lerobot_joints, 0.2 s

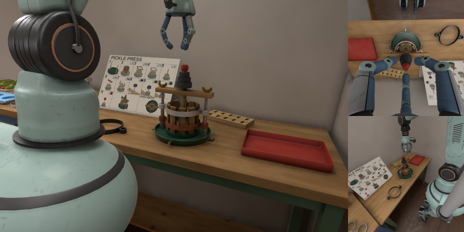R joints 10 4 107 1 64 -71, 404 -69 340, 0 0 -100, 49 87 0, 43, tips 0 -30 146, 25 14 145, -25 15 145. Torso joints 315. Base. Camera -321 -384 366, 86 39 -32, 42 -91 2
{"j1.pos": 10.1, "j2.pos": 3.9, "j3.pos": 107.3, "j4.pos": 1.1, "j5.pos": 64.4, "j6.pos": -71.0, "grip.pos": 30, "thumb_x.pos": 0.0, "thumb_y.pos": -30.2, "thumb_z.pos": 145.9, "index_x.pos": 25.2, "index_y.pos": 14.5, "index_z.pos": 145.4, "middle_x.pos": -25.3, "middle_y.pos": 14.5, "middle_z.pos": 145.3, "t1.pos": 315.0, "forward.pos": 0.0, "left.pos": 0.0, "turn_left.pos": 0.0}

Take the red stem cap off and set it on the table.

{"j1.pos": 9.8, "j2.pos": 6.3, "j3.pos": 104.9, "j4.pos": 1.1, "j5.pos": 64.3, "j6.pos": -70.6, "grip.pos": 21, "thumb_x.pos": 0.0, "thumb_y.pos": -21.2, "thumb_z.pos": 143.9, "index_x.pos": 16.1, "index_y.pos": 9.5, "index_z.pos": 142.4, "middle_x.pos": -16.3, "middle_y.pos": 9.5, "middle_z.pos": 142.3, "t1.pos": 315.0, "forward.pos": -0.1, "left.pos": 0.2, "turn_left.pos": 0.0}
